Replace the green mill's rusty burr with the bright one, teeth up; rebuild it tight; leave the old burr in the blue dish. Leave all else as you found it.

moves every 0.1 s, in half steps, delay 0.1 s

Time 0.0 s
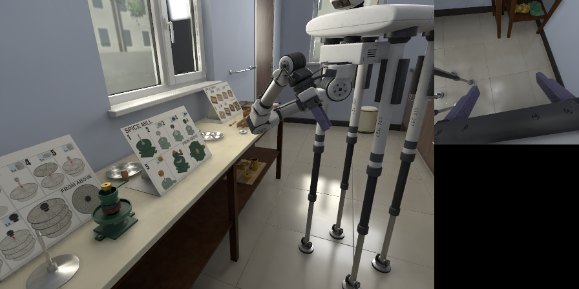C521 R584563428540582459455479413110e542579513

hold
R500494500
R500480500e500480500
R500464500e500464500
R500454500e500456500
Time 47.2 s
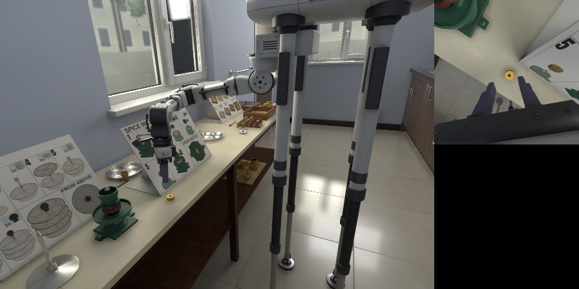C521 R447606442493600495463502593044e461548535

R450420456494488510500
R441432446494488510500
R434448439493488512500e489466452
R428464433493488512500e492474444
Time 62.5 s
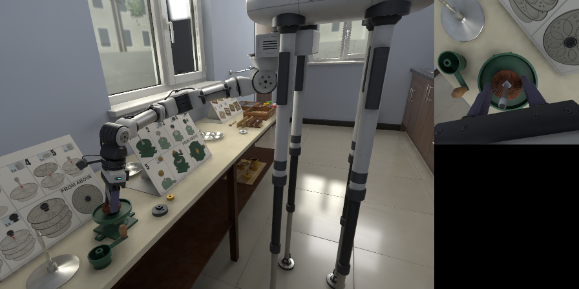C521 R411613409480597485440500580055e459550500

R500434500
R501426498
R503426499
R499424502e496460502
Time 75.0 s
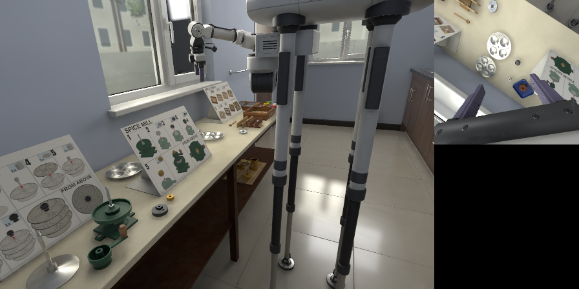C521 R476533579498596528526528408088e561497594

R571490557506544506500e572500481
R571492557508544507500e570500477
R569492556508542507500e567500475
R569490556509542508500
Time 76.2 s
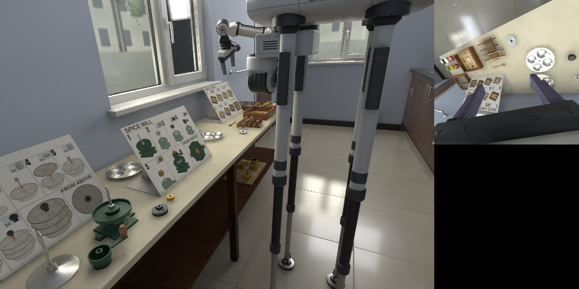C521 R515528610511591539447539424088e596498580

R505528508497486493500e510490487
R511556516495472485500e521496485
R518572520494464483500e522520495
R518574520493462484500e521540503
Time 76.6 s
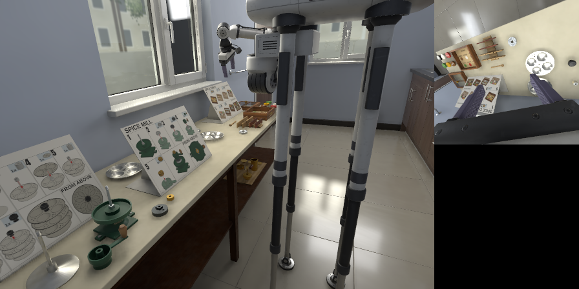C521 R516534611512591539457540419088e597497578

R516576519491462483500e517542506
R516576519492464481500e515540507
R516576519494462483500e514538504
R518576520493462484500e516536500
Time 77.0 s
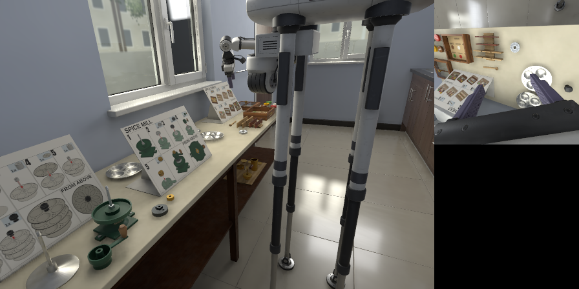C521 R520550615513592537486539409088e601505579

R518574520493462484500
R518576520491462483500
R516576519491462483500
R515576521493464484500
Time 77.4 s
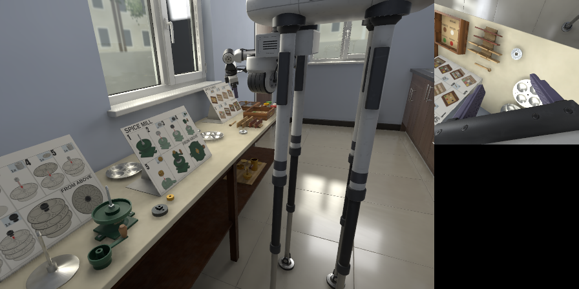C521 R523566620514592536516533407088e604513580

R518574520493464484500e507524500
R518574520492462486500e503520499
R518574520490462485500e506534501
R518576520490462485500e502544504
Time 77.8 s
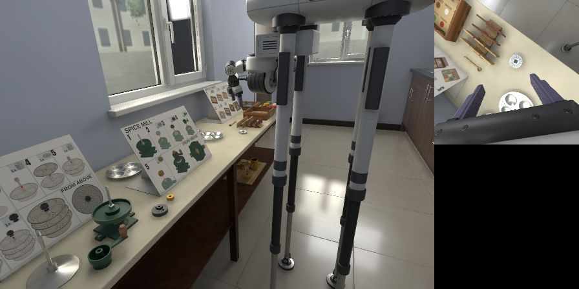C521 R527582624515593534544524414088e605519580

R516576519492462486500
R515574521492462486500
R518574520492462486500
R518574520492462486500
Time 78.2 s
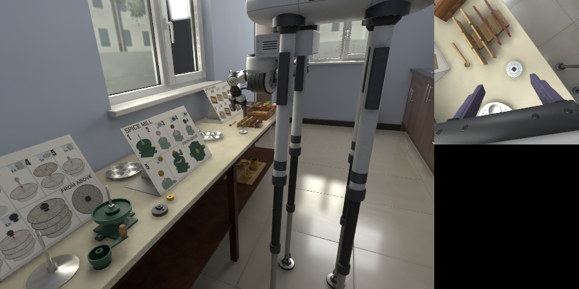C521 R531598628516593532569513428088e606527580

R516570519492464486500
R513562517494468487500
R508538510495482492500
hold
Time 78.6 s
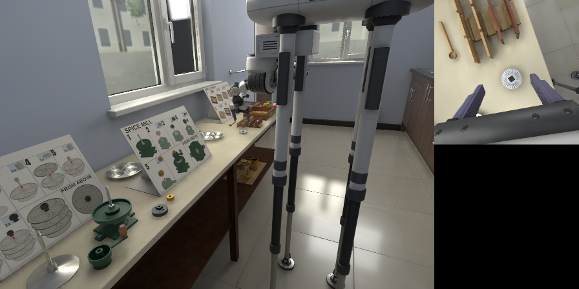C521 R534612632517594531586501448088e605531582

R500500500500500500500
hold
R500506500500500500488
R505532496e502510501
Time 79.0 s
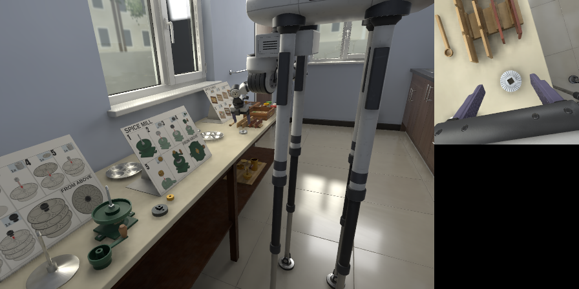C521 R535614632518594531587500451088e604532582

R507558492
R506560494
R502546497
R501534498
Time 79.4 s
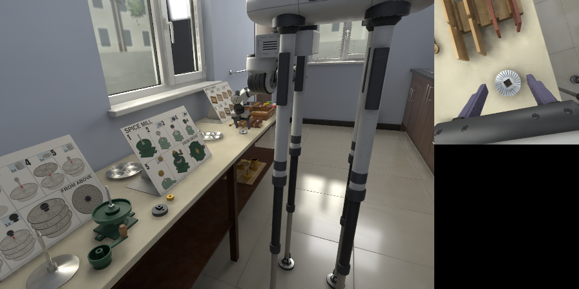C521 R536624631518594530587500451076e604536582

R500530500
R499518502
R500508500
hold
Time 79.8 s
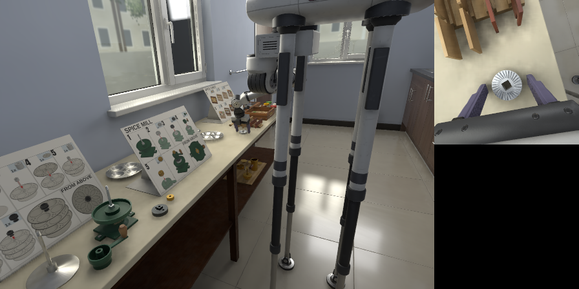C521 R536630631518594530587500451076e603540583

hold
R500500500502500501460
R500500500502500501460
R500500500500500500460
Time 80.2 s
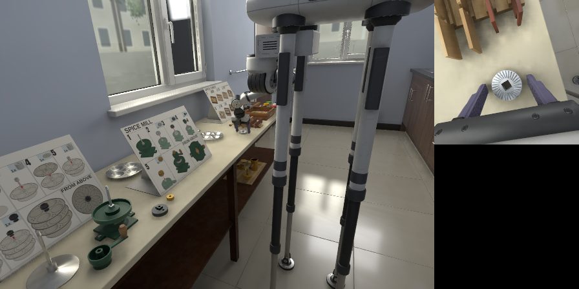C521 R536630631517593531587500451076e604540582

hold
R500498500500500500460
R500500500500500500460
R500496500500500500490
R500484500500500500490
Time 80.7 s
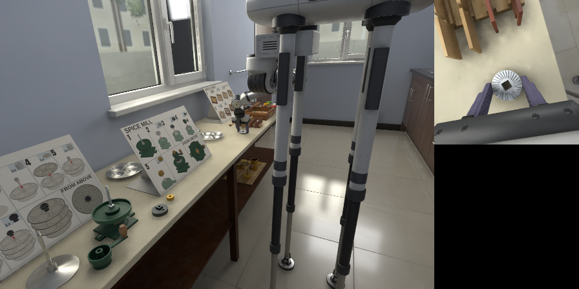C521 R536630631517593531587500451055e604540582

R498466499500498500490
R494434494497488498500
R487402490490478497500
R481388484489472496500
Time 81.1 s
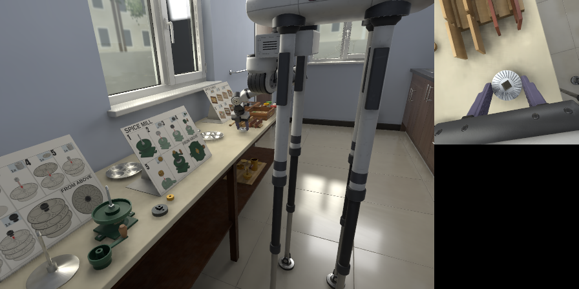C521 R535623631517594531589499454055e604536582

R479388480489470496500e502424492
R476392474490470497500e495428492
R474392470490470497500e496434491
R467396466490470497500e492444493
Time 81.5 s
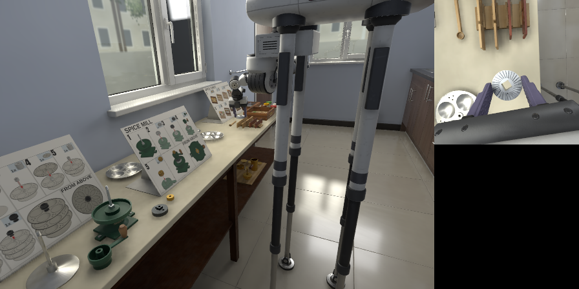C521 R531600627514595526596494473055e605520580

R463398461489470498500e491444492
R458404454489470498500
R455410447490472497500
R447418440490470497500
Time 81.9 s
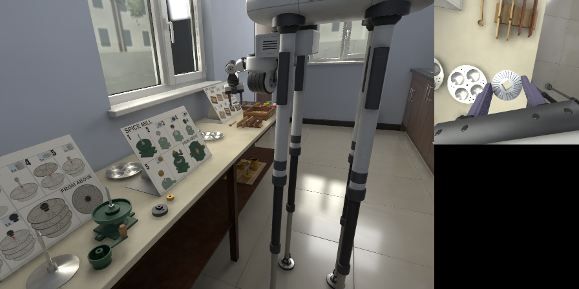C521 R523579619510597522599491495055e603509579

R443426435489470498500e469464509
R438434428491470499500e464468513
R434444423491470499500e458474519
R432456419491470499500
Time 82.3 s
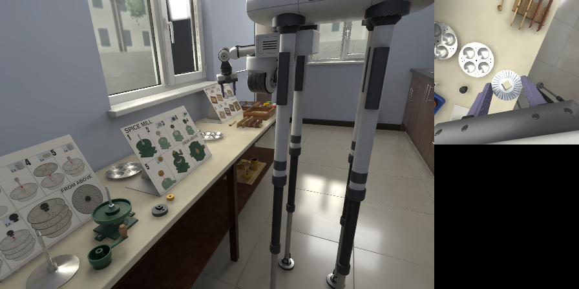C521 R512563605507598518598490517055e597502581

R429466416491470499500e442514542
R429472413493470500500
R430478411492470502500
R431482409492470502500e424490529
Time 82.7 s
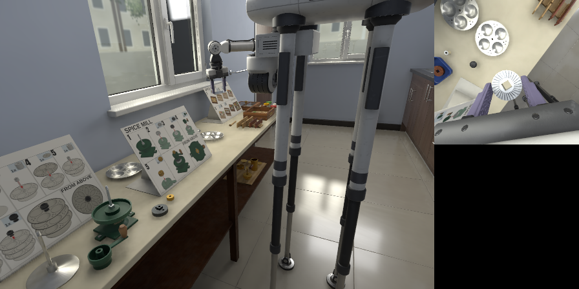C521 R497555588504599513592491538055e585502588

R433484406492470502500e418484523
R436486405495470501500e413484520
R438488405495470501500e411486516
R439490403493470503500
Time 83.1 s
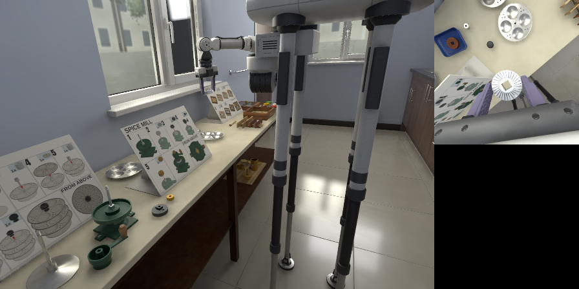C521 R483552569501600509582494558055e568499593

R440492401493470503500e394520520
R443494400493468503500
R444496399493468503500
R445496397495470504500e397492489
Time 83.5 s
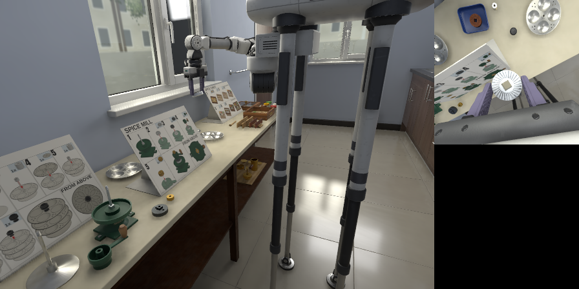C521 R471550548498600505567498575055e546501597

R448498396494470506500e398488479
R450498397494470506500e391508476
R450500397494470506500e384528475
R451502396495470504500
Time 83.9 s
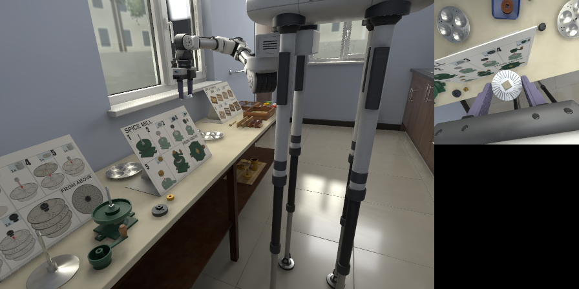C521 R460550526494600500549503587055e524500593

R452502394497470505500
R455502393496470507500e408496447
R455502396496470507500e416496442
R455502396496470507500e417500436
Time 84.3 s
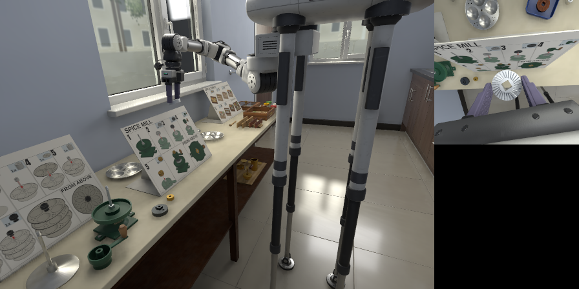C521 R450551504491600496528506596055e501503584

R456504394498470508500e421502434
R457506393497470510500e426504430
R457508393497470510500e430508425
R458510395498470508500e437508422
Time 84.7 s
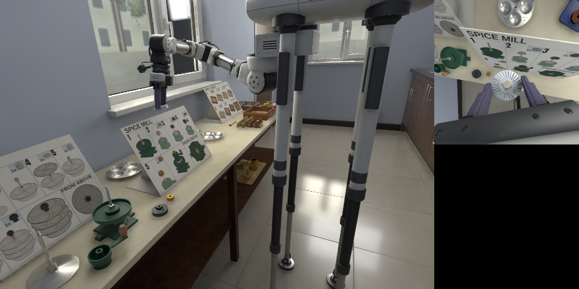C521 R440552482488599492506509599055e484503570

R458512395498470508500e442510418
R456514394497470510500e448512420
R456516394497470510500e452516417
R457520397498470511500e457516413
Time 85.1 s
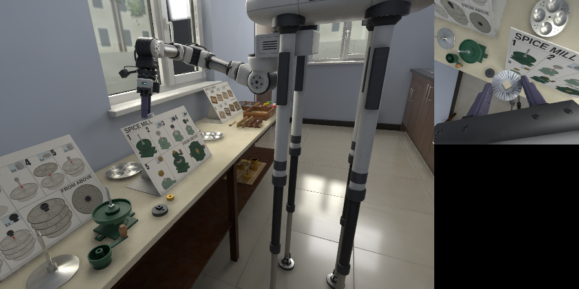C521 R432555460485598487484510598055e471505552

R459526398498470511500e461522414
R458532400498472511500e467526415
R458536403498472511500e472530415
R459544405500470512500e476534416
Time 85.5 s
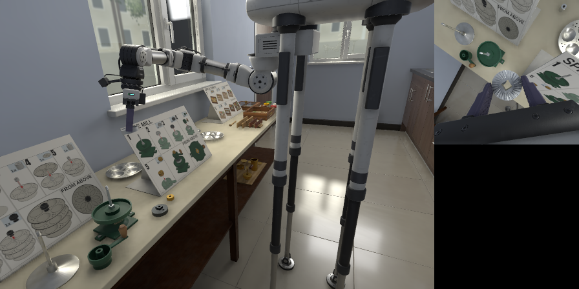C521 R423560438482597483463509592055e462510534

R461552409500470512500e481536419
R464566416500472512500e487542429
R467576427499472513500e489548437
R472588441499472513500e492550451
